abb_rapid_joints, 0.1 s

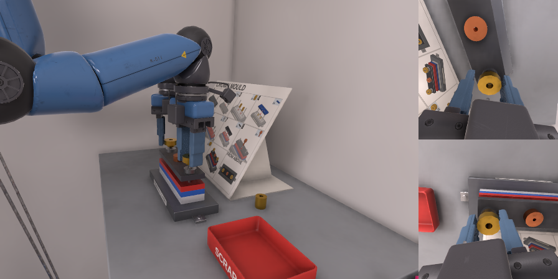R joints -25 9 98 1 -108 -169, 446 -41 979, -1 1 -100, -25 97 1, 35. L joints -15 5 103 0 -108 -99, 449 114 976, 0 0 -100, -91 41 0, 43. Torso joints 831. Base. Camera 269 -539 1159, 39 88 -26, 92 -40 3
T_ROB_R: MoveAbsJ [-25.1,9.0,98.4,0.6,-107.8,-169.2], vmax, fine, tool0;
T_ROB_R: g_MoveTo 35.0;
T_ROB_L: MoveAbsJ [-15.5,5.2,102.6,-0.1,-108.0,-98.9], vmax, fine, tool0;
T_ROB_L: g_MoveTo 43.0;
Set_torso [830.7];
Set_base [0.0,0.0,0.0];

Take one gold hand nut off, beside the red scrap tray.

T_ROB_R: MoveAbsJ [-25.0,9.1,98.3,0.3,-107.6,-169.0], vmax, fine, tool0;
T_ROB_R: g_MoveTo 25.9;
T_ROB_L: MoveAbsJ [-15.5,5.2,102.6,-0.1,-107.9,-124.1], vmax, fine, tool0;
